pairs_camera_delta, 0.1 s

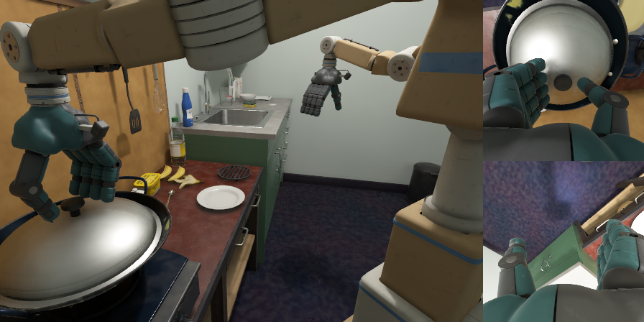R 387 -250 1235, 1 93 37, -86 20 -48, 156, tips 0 -96 181, 43 93 184, 14 93 184, -14 93 184, -43 93 184. L -330 71 513, -2 94 34, -33 32 -89, 62, tips 0 43 180, 43 -45 183, 14 -45 183, -14 -45 183, -43 -45 183. Camera 1317, 0 -93 -37

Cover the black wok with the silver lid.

R: position x=+0 y=+0 z=+0 | L: position x=+5 y=-23 z=-25 rotation rx=-0.1 ry=+0.4 rz=-0.9 grip=-3 thumb thumb_x=+0 thumb_y=+0 thumb_z=+0 index index_x=+0 index_y=+3 index_z=+0 middle middle_x=+0 middle_y=+4 middle_z=+0 ring ring_x=+0 ring_y=+4 ring_z=+0 little little_x=+0 little_y=+3 little_z=+0
